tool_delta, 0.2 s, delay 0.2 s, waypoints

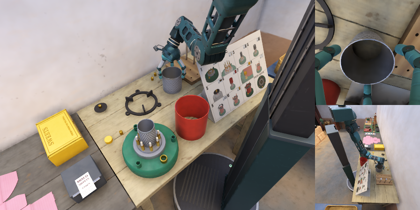R 25 595 807, 1 100 0, 90 -1 44, 117, tips 0 -66 153, 59 34 153, -57 33 152. Base. Camera 707, -6 72 69, 100 9 0

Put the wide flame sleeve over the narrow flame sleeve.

R500499510501500500488t500504500i494497500m508496500 B500500500
